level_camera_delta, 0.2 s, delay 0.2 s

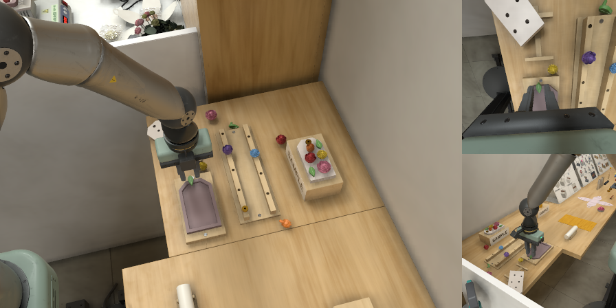R -123 835 534, 0 100 0, 97 0 24, 21. Camera 1684, -3 82 57, 100 4 0

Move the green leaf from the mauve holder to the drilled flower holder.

R500514499501501500500
